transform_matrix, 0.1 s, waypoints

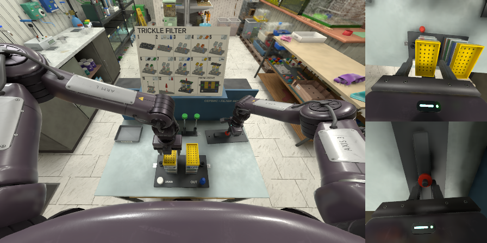R 562 -316 28, 0 0 -100, 100 7 0, 27. L 362 58 193, -2 0 -100, -1 -100 0, 70. Base. Head 0 52. Camera 132 -1 726, 61 0 -79, 0 -100 0
right matrix: -0.066 0.998 -0.003 0.562 0.998 0.066 0.002 -0.316 0.002 -0.003 -1.000 0.028; gripper: 0.027
left matrix: 1.000 -0.015 -0.016 0.362 -0.015 -1.000 0.001 0.058 -0.016 -0.001 -1.000 0.193; gripper: 0.070
base: 0.000 0.000 0.000
head: 0.000 0.909

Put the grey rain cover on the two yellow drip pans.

right matrix: -0.057 0.998 0.001 0.563 0.998 0.057 -0.001 -0.316 -0.001 0.000 -1.000 0.029; gripper: 0.001
left matrix: 0.988 0.155 0.008 0.366 0.155 -0.988 -0.004 0.058 0.007 0.005 -1.000 0.212; gripper: 0.048
base: -0.001 0.001 0.000
head: -0.002 0.909
